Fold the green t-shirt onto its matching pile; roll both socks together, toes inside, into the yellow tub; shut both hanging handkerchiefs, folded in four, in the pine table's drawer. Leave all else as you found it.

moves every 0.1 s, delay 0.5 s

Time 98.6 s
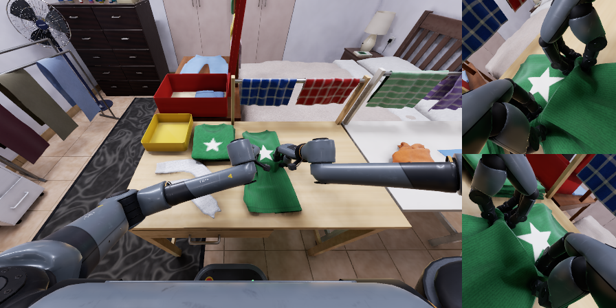C550 R555635357499600502460497592003t518543620i525562624m506564624r486561621e622544278 L524636356501600502460503408002t518455619i525438624m506436624r486439621e433601293 E500550

Li498519493m500511496r500502500
Rr500498499
Rt503523488r500498499
Rm500489496 Lt504477488
Lm500511495
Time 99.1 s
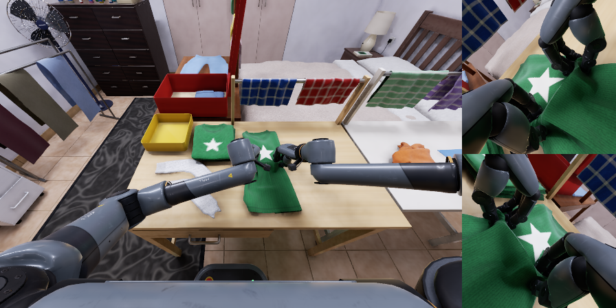C550 R555635356499600503460497591002t518543620i525561624m506563624r486559621e622544278 L524636356501600502460503408002t517456620i525438624m506437624r486442621e433601294 E500550

Li498519492r500501500
Ri498481493
hold
Rt503524488r500498500
Rm500488495
hold
Ri498481492
Rt503525487
hold
R500501500 L500500500
R500498500 L500497500
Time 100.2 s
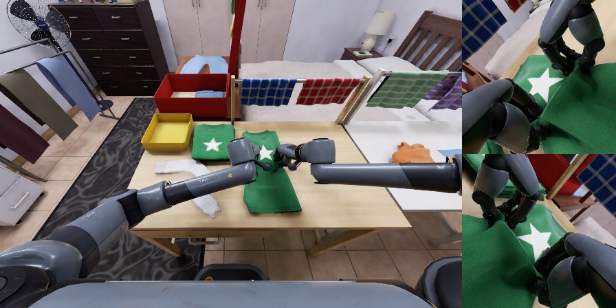C550 R555635356499600503460497591002t518543621i525561625m506563625r487557621e622544278 L524636357501600502459503409001t518456620i525439625m506438625r487444621e432601294 E500550

R500494500e499491501 L500493501
R500490500e499489500 L500489501
R500486501e500489498 L500486501
R501484502e501491496 L500484502
R501483502 L500482502
R500483501 L499483501500500501500
R500482502 L499483501
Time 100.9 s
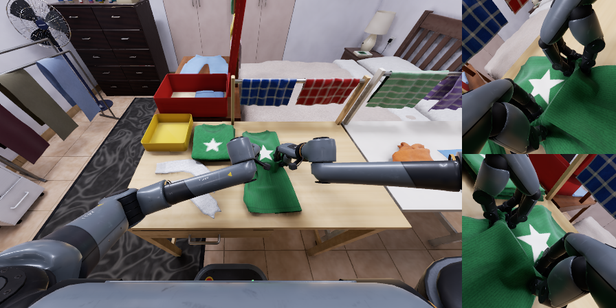C550 R555633356499600503459497591002t518543621i525561625m506563625r487557621e621543277 L524634356501600502459502409001t518456620i525439625m506438625r487444621e432601294 E500550

R500482502 L500482501501500500500
R500481502501500500500 L500481502
R499480501 L499480502501500500500e499492507
R499478501501500500500 L499478502501500500500
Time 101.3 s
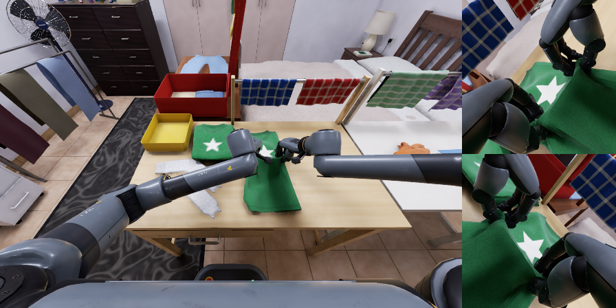C550 R555626357499600503460497591002t518543621i525561625m506562625r487557621e622538276 L524627357501600502459503409001t518456620i525439625m506438625r487444621e433599296 E500550

R499477502 L499477502501500500500
R499476503501500499500 L499476502501500500500
R499475503 L499475502501500500500
R499475502501500500500 L499475502501500500500
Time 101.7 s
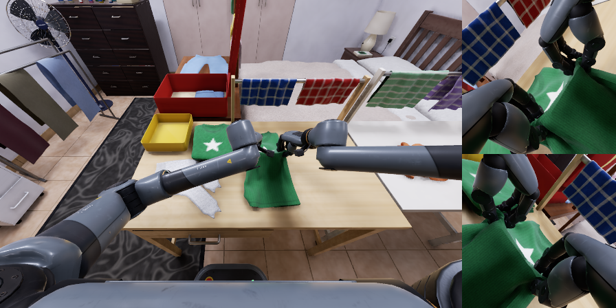C550 R555618358499600504460496591002t518543621i525561625m506563625r487557621e622534274 L524619358501600503459503409001t518456620i525439625m506438625r487444621e433596298 E500550

R499474503 L499474503501500500500
R499474503501500500500 L499475502501500501500
R498475503e499490496 L499474503
R498475504501500500500e498490497 L499475503501500500500
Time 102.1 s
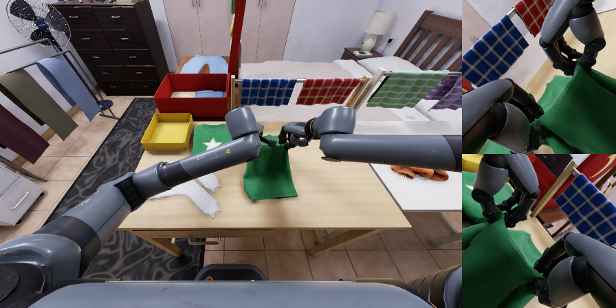C550 R555608359499600505460495591002t518543621i525561625m506563625r487557621e622530271 L524609359501600505459505409001t518456620i525439625m506438625r487444621e434593301 E500550

R498475504501500500500 L498475504
R498477504 L498477504501500500500
R498477504501500500500 L498477504502500500500
R498479505501500500500 L498479504
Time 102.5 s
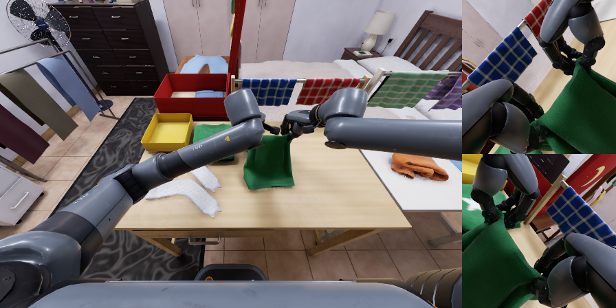C550 R555597360499600507460494591002t518543621i525561625m506563625r487557621e622527269 L523598360501600506459506409001t518456620i525439625m506438625r487444621e435589304 E500550

R498479505 L497480505501500500500
R496481506502500500500 L496481507502500500500e499488506
R494481508503500500500 L494481508502500500500
R491482510502500500500 L491481510502500500500
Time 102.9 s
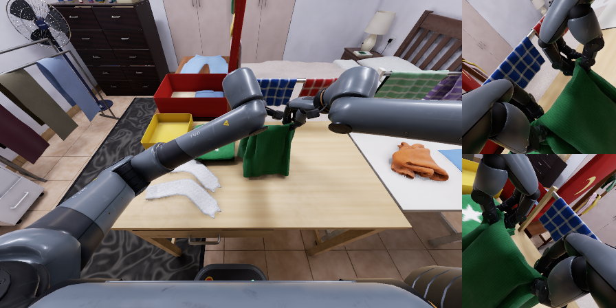C550 R554586362499600508460493591002t518543621i525561625m506563625r487557621e622523267 L523587362501600508459508409001t518456620i525439625m506438625r487444621e437584307 E500550

R488481512502500500500 L488482512502500500500
R486482514503500500500 L486483513502500500500
R484485514 L484484514503500500500
R484488514503500500500 L483488514503500500500
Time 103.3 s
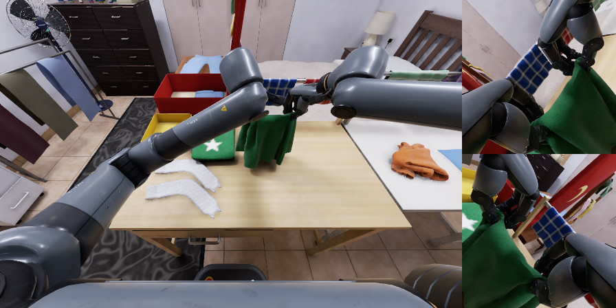C550 R552577364499599510460490591002t518543621i525561625m506563625r487557621e621521268 L521578364501599511459510409001t518456620i525439625m506438625r487444621e438580310 E500550

R484492514503500500500e490494515 L484492514502500500500
R483496514502500500500 L483496514502500500500
R482498514502500500500 L482498513502500500500
R481499513502500500500 L480499513
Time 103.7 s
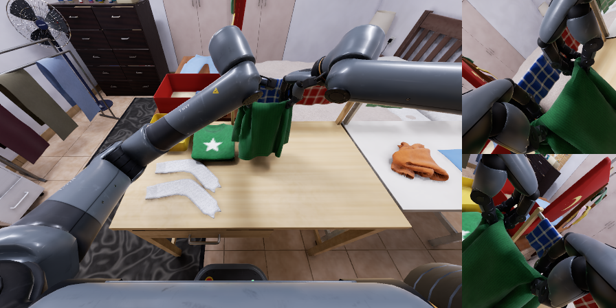C550 R547569370499599514460487591002t518543621i525561625m506563625r487557621e618520272 L516570370501599514459513410001t518456620i525438625m506438625r487444621e436576311 E500550

R479499513502500500500 L479499513502500500500
R478499513502500500500r500498500 L477499513
R477499514502500500500 L476499513502500500500
R475499514503500500500 L475500514
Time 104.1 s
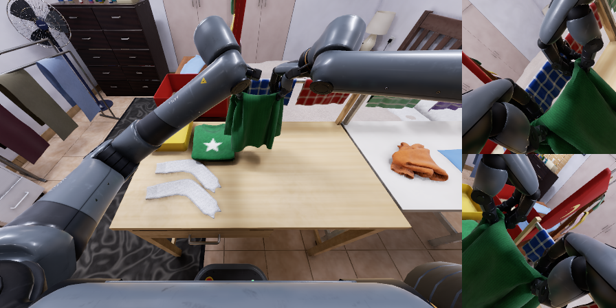C550 R540567376499599516460484590002t518543621i525561625m506563625r487557621e614518280 L509568376501599517459516410001t518456620i525438625m506438625r487444621e432574311 E500550

R475500514e481498518 L474500514501500500500
R475500514502500500500 L474499514502500500500
R475499513502500500500 L475499514
R475499513502500500500 L476499514502499500500
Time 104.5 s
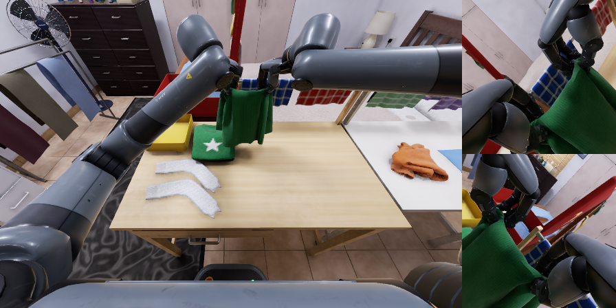C550 R531566382499598519460482590002t518543621i525561625m506563625r487556622e608518288 L499567382501598519459518411001t518456620i525438625m506438625r487444621e427574310 E500550

R477499514502500500500 L477499513
R479500513502500500500 L477500513502500500500
R480500513502500500500 L479500513
R482499513502500500500 L482500513502500500500
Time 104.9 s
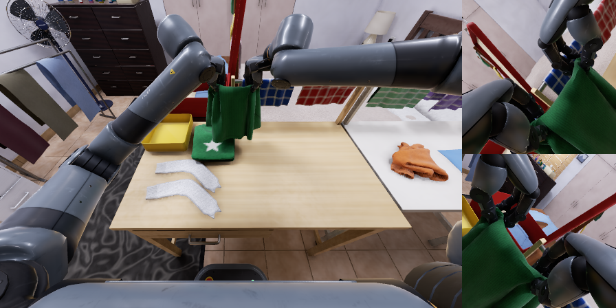C550 R519566389499598521460480589002t518543621i525561625m506563625r487556622e600518296 L488567389501598521459520411001t518456620i525438625m506438625r487444621e421575308 E500550

R484499513503500500500 L485499513
R487499513e485501507 L488500512502500500500
R490499512502500500500e486500506 L490499512
R493499512502499500500e489502505 L492500512502500500500
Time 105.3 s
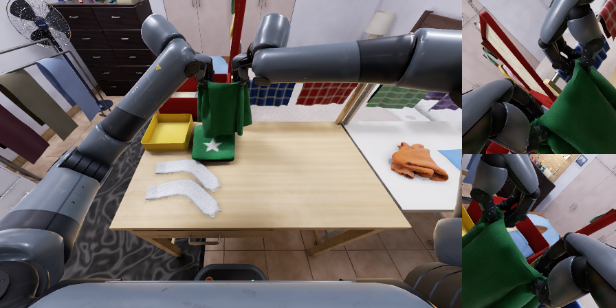C550 R510566395499597523460478589002t518544621i525561625m506563625r487556622e591519303 L478567395501597524459522411001t518456620i525438625m506438625r487444621e417574306 E500550

R495501513502500500500i498480492 L494499513
R495501514502500500500 L495500514501500500500
R496501514502500500500 L496500514502500500500
R496501514502500500500m500488495 L496501514
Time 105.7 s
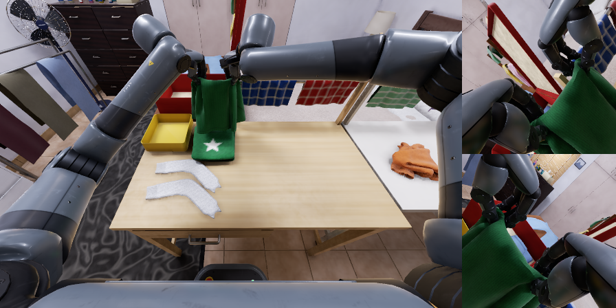C550 R503566401499597526460476588002t518544621i525561625m506563625r487556622e583520307 L472567401501597526459524412001t518456620i525438625m506438625r487444621e416574305 E500550

R496500514502500500500 L496501514502500500500
R496500513502500500500 L496501513502500500500
R497501512502500500500 L496501512502500500500
R497501510502500501500 L497501510502500500500
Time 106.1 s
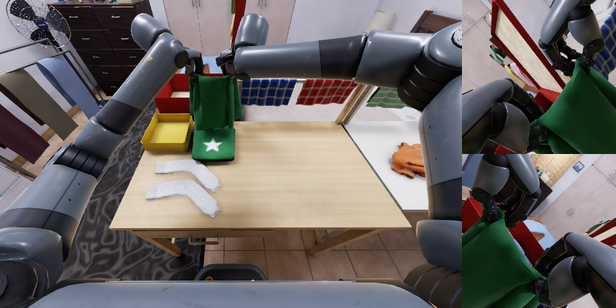C550 R500566407499596528459474588001t518544621i525561625m506562625r487555622e578521310 L469567407501596528459526412001t518456620i525438625m506438625r487444621e417572307 E500550

R498501509502500500500 L498501509502500500500
R499500506502500500500 L499500506502500500500
R499500504502500500500 L499500503502500500500
L500500501
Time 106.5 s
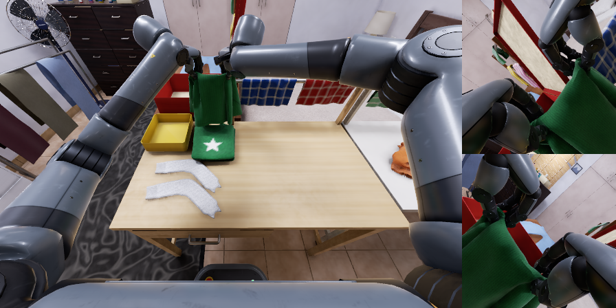C550 R499566413499595530459472587001t518544621i525561625m506562625r487555622e573524312 L468567413501595530459528413001t518456620i525438625m506438625r487444621e419570308 E500550

hold
hold
hold
hold
